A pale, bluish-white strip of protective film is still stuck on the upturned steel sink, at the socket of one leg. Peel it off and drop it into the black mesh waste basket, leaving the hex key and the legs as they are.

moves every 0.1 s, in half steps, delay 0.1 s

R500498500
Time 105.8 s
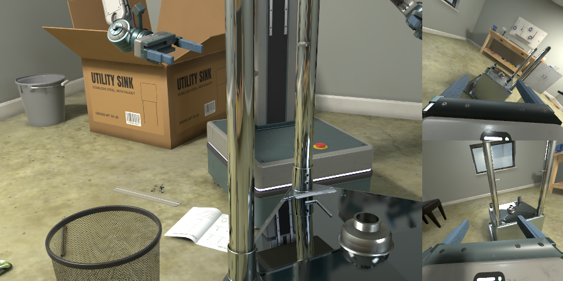C520 R485552548581516443441508419110e424481644 L665551606482510402411456512110e659506739

R500502500 L500504500
R500514500e500516500 L500514500e500516500
R501532501e500534500 L501532501e501532501
R501548501e501552501 L501548501e500548500
R501560501e507564504 L501560501e494556497
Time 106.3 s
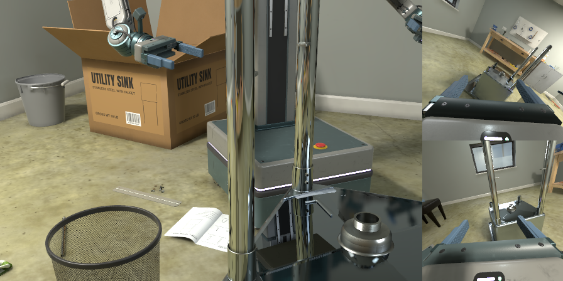C520 R485556548581516443441508419110e425484644 L665555606482510402411457512110e659509739

R500556500e506562503 L500558500e494556497
R500552500e504556502 L500554500e497554497
R500546500e499548499 L500548500e500548500
R501546501e499548499 L501546501e501548501
R501546501e499548499 L501546501e501548501
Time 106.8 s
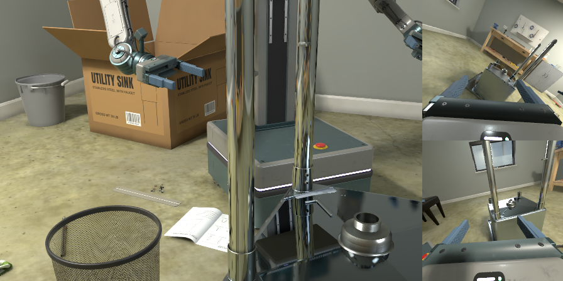C520 R485568548581516443441508419110e426497645 L665568606482510402411456512110e658521738

R501544501e499546499 L501546501e501548501
R500536500e493536496 L500538500e506544503
R500522500e492520494 L500522500e507530504
hold
hold
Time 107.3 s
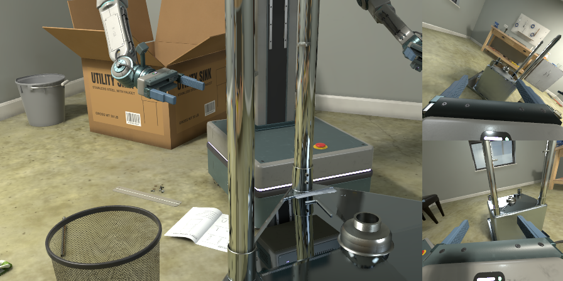C520 R485577548581516443441508419110e425506644 L665576606482510402411457512110e659531739

hold
R512526483503514503486
R522552465504528504470
R534574455507540504500
R541582451510544505462
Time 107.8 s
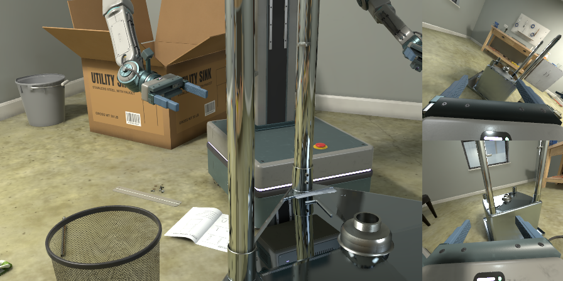C520 R487582545574518435433508426091e428512646 L665576606482510402411457512110e659531739

R553584451513544505500
R561582451515544502484
R572578454517544501500
R582574459520542498483
R595568461523540498500
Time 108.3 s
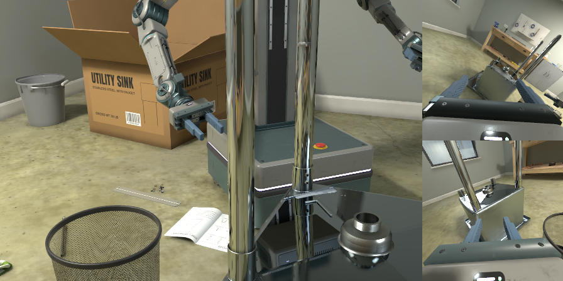C520 R500601534548527416412513454038e451537653 L665576606482510402411457512110e659531739

R602562463523540495485
R605548465521536494500
R606538470521532494491
R610526471521528494500
R616518469522526491495
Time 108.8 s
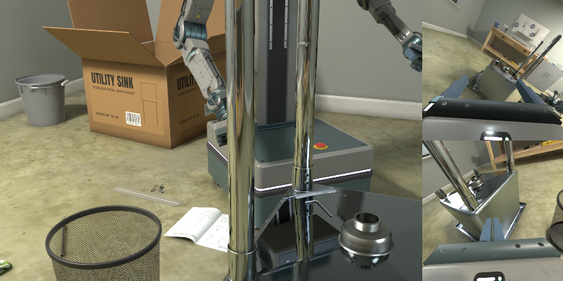C520 R524613525525540412404523483004e483554653 L665576606482510402411456512110e659531739

R623506465520524489500
R624494461520522489500
R624482461519518491500
R622472460516516491500
R615468462513514491500
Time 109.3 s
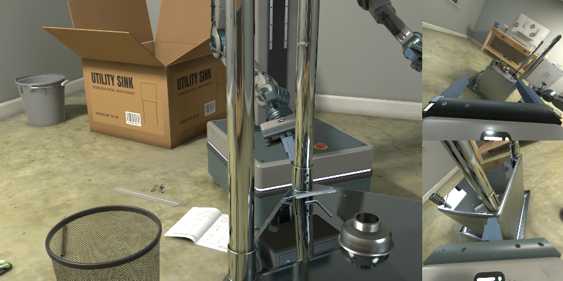C520 R551613517513552416405530504000e513559646 L665576606482510402411456512110e659531739

R605466465513512491500
R573472476
R539482489
R511494498501500499500
hold
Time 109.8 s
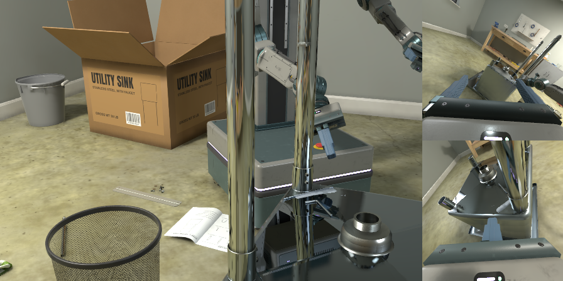C520 R569608511510557419407534513000e532558639 L665576606482510402411456512110e659531739

hold
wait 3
R496496501
hold
hold
hold
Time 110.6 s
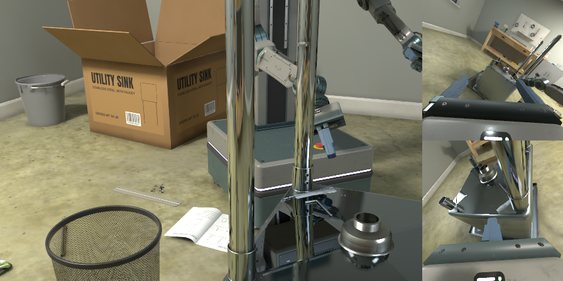C520 R569608511510557419407534513000e532558639 L665576606482510402411456512110e659531739

R493502487500514497500
R488506473502526496500
R484510460500536494500
R482510457500540494500
R482510457500542494500
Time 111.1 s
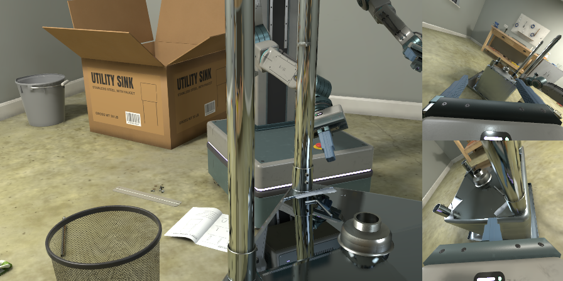C520 R567609507501558418410536525000e534558634 L665576606482510402411456512110e659531739

R482508457500542494500
R482510457500542494500
R482510457500542494500
R482510460500540494500
R481508465500538494500
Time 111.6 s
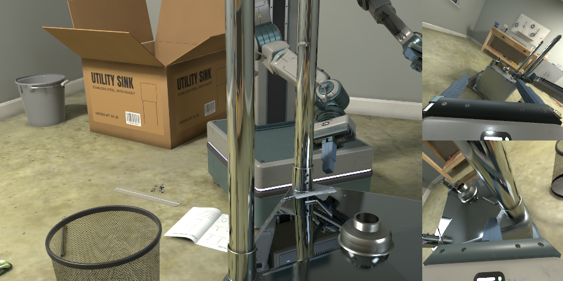C520 R563612497477558422424540552000e540555620 L665576606482510402411456512110e659531739

R480508475499536496500
R479508481499534496500
R479508487500532497500
R478508488499530499500
R479508489499528499500
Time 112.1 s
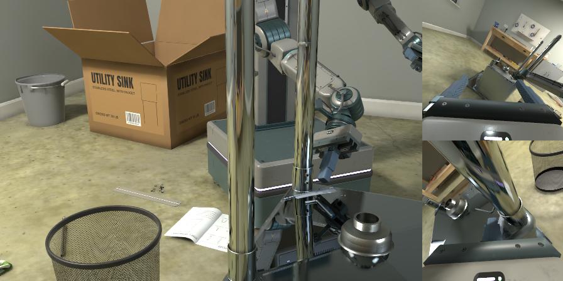C520 R559614491458559431443542570000e544550606 L665576606482510402411456512110e659531739

R479508489499528499500
R481506491500528497500
R482508492500526497500
R487514495
R493520498
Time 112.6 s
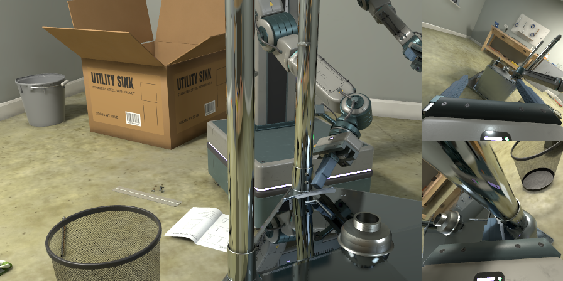C520 R554617489445559441460544581000e547545594 L665576606482510402411456512110e659531739

R500522500
R504518502
R514514503497494497500
R524514508499486496500
R535514511497478491500
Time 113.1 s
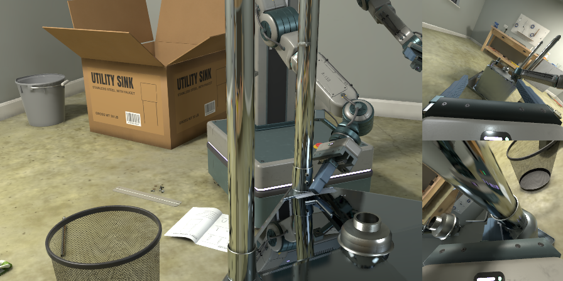C520 R554619489443558442462544581000e548541589 L665576606482509402411456512110e659531739

R546514514498472489500
R552514517496468487500
R546514517496466487500
R543512520498466486500
R543512520498466483500
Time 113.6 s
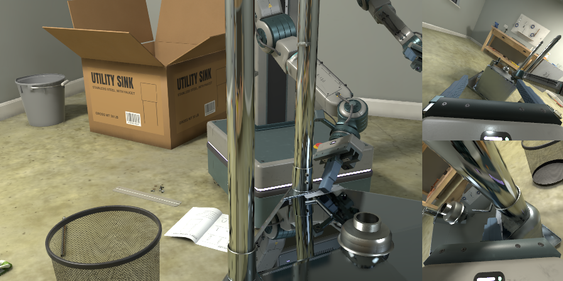C520 R560619490457556429449550570000e546548600 L665576606482509402411456512110e659531739

R543512520498468483500
R543508520498472483500
R533496518500480486500
R525484518502488487500
R516478520501492483500
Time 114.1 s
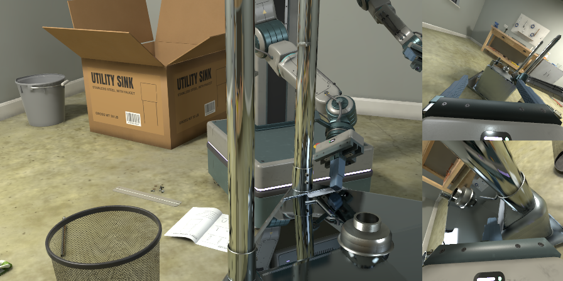C520 R568619493478556420440557556000e543552611 L665576606482510402411456512110e659531739

R517480528497494476500
R518486537494494470500 L499496501
R523490542494492467510
R523498542494492464500
R524504540494492464523
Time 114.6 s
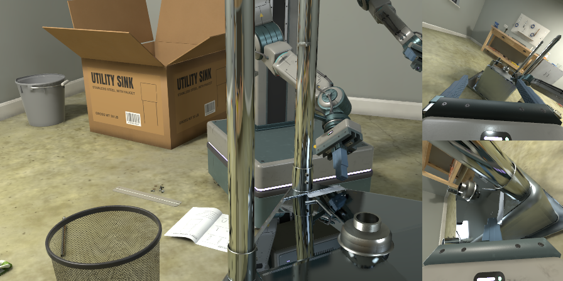C520 R572616499492557418449568552000e541555622 L665576606482510402411456512110e659531739

R523512536497494465500
R519516529497498467530 L497498500
R512520516498504472500
R505522506498508477500
R501514499
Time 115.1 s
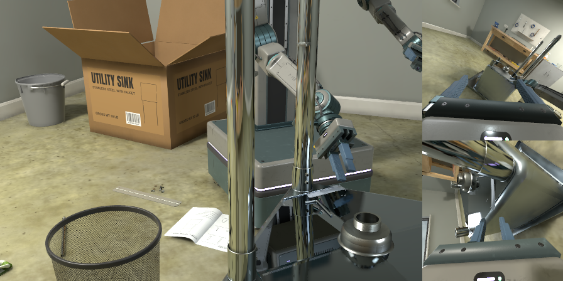C520 R577619506509554417467581549030e538557629 L665576606482510402411456512110e659531739

R500506497499504493500
hold
hold
hold
R492480500501494513487
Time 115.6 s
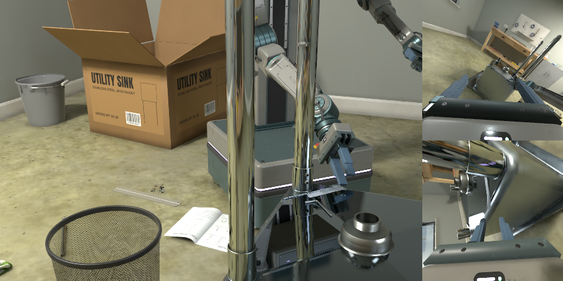C520 R577621506510553416474583549030e537557628 L665576606482510402411456512110e659531739

R483464497501490524480
R472460488502492534500
R465468478506498538478
R459480467507506540500
R455488460510512540494
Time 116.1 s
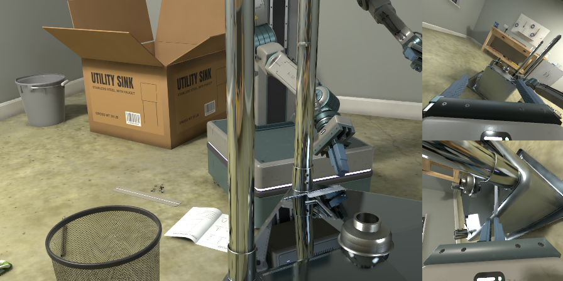C520 R573616504503556417457576549006e537557629 L665576606482510402411456512110e659531739

R452494460509516539500
R452494460509518539500
R455500463510520537500
R460504463510520531500
R464510468510518526500
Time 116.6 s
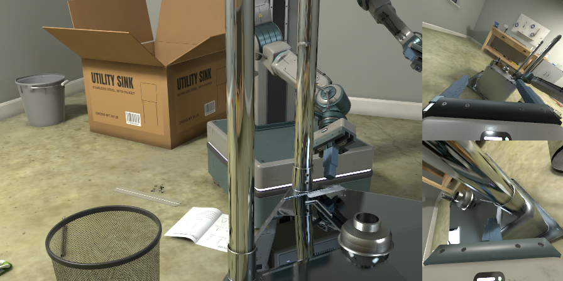C520 R563614495477559422443556560000e540554616 L665576606482510402411456512110e659531739

R470514473511516520500
R479520484507512513500
R490524493
R499522501
R503516503
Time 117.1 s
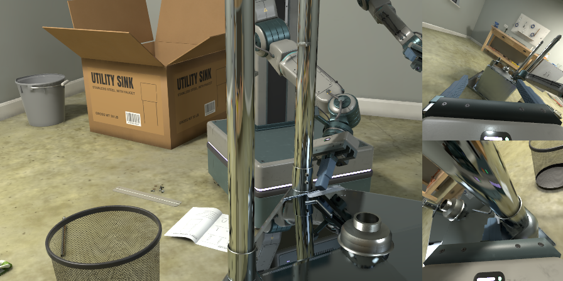C520 R557619490460558429443544569000e543550603 L665576606482510402411456512110e659531739

R510514507500498497500
R519512512500498494500
R528512518499496490500
R536512524498496489500
R539512527498494486500
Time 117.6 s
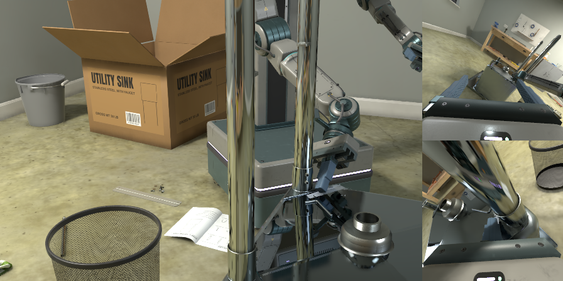C520 R558619490460557428443546568000e544549603 L665576606482510402411456512110e659531739

R533508521498494486500
R525494518499496487500
R516480515499496490500
R514476517498492486500
R515482522495484480500 L499496501
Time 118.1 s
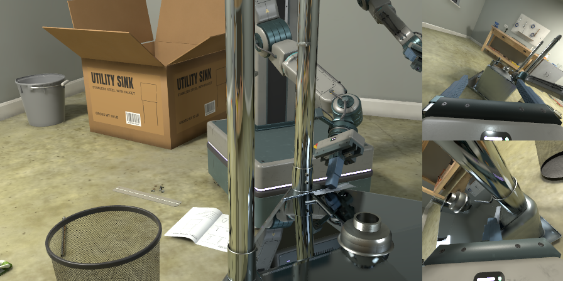C520 R565619494467558425444552565000e545551609 L665576606482510402411456512110e659531739

R520490530492480474500
R523492533491476473510
R523494536490478471507
R524496538490480469513
R525502542493486466500
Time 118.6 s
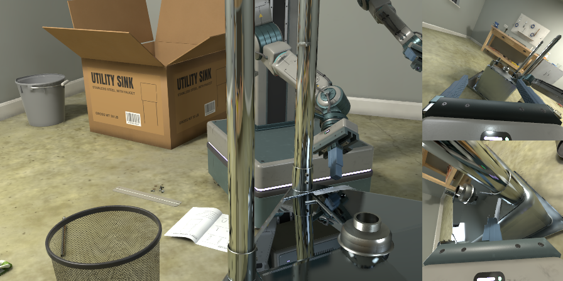C520 R569616500489558419446565554001e540556623 L665576606482510402411456512110e659531739

R527506543496490463513
R526512539498496463500
R520516530498502466509
R514520517498508472500
R505520506498512480500 L497498500
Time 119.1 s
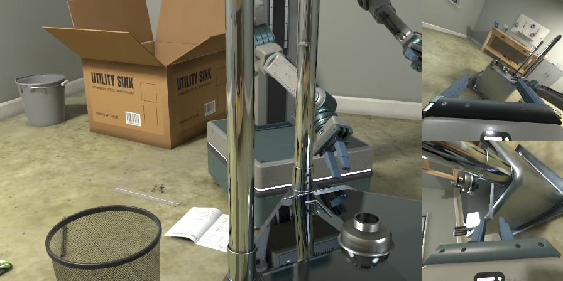C520 R575618509509555417463579548030e536557633 L665576606482510402411456512110e659531739

R503514500498508489500
hold
hold
hold
hold
